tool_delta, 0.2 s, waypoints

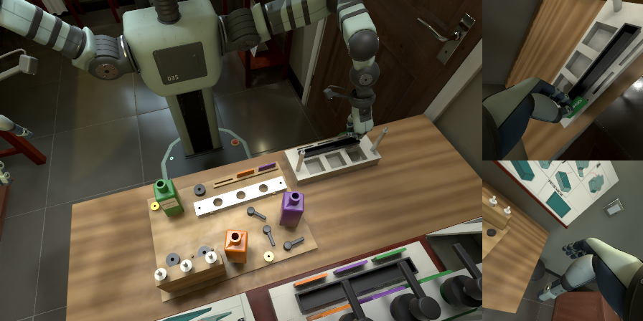R -419 398 270, 1 100 0, -1 0 -100, 81, tips 13 -10 103, 18 89 104, 3 90 105, -11 90 102. L 316 677 531, 1 94 35, -29 -33 90, 0, tips 13 -32 104, 20 -44 106, 5 -45 105, -8 -36 47. Base. Camera 1536, -3 84 54, 100 3 0

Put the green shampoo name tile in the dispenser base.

R500500500500500500500 L499496508507500499500t502487495i498506497m499506497r500500500 B501499500
